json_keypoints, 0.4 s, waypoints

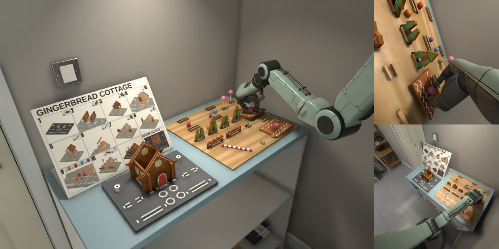R 706 -21 45, 17 -44 -88, 83 54 -11, 16, tips 20 31 148, 20 80 150, 8 52 89, -13 48 79. Camera -253 689 631, 80 -32 -50, -39 -92 -4
{"arm": {"points": [686.4, 32.3, 150.8, 691.3, -30.7, 47.2, 721.5, -11.2, 43.1], "thumb": [19.5, 30.7, 148.2], "index": [20.5, 79.7, 149.9], "middle": [8.3, 52.2, 88.8], "ring": [-13.4, 48.3, 79.0]}}

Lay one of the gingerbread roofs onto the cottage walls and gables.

{"arm": {"points": [684.7, 33.7, 146.0, 689.6, -29.3, 42.4, 720.0, -9.6, 38.3], "thumb": [19.6, 31.2, 149.1], "index": [20.3, 81.7, 149.9], "middle": [7.3, 52.2, 89.3], "ring": [-13.4, 48.3, 80.0]}}
